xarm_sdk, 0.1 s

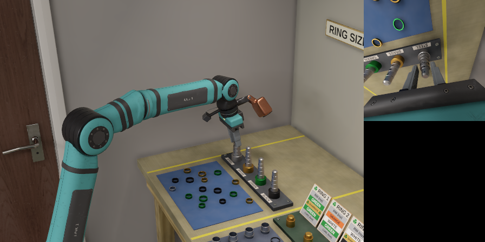R 802 268 92, 21 1 -98, -3 100 0, 31. Camera 71 -1310 999, 29 86 -43, 94 -33 -4
arm.set_servo_cartesian([801.8, 268.1, 92.0, -179.9, 11.9, -178.2])
arm.set_gripper_position(238)

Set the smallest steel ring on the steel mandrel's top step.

arm.set_servo_cartesian([763.8, 264.3, 94.3, -179.9, 11.8, -178.2])
